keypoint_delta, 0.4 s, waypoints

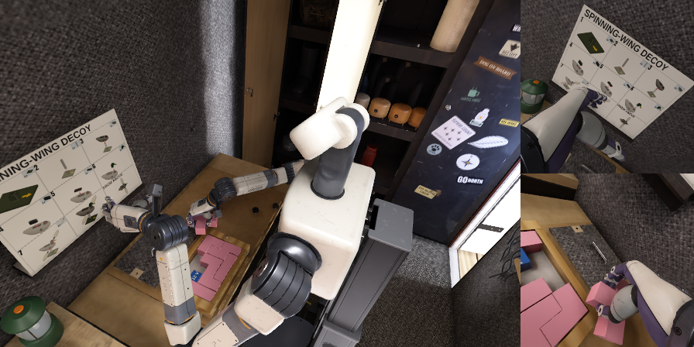R -184 956 781, 0 100 1, -100 0 0, 35, tips 14 20 124, 24 70 125, 6 70 125, -10 43 56, -22 42 51. L -330 620 588, -25 36 90, 96 3 26, 96, tips 15 12 123, 21 -106 124, 4 -106 125, -13 -107 122, -28 -104 102. Base. Camera 1841, 4 65 76, 100 -7 0

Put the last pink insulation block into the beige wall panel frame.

R508500446481500517519500480t501517496i499491498m500493498r500500500l501499501 L500500500
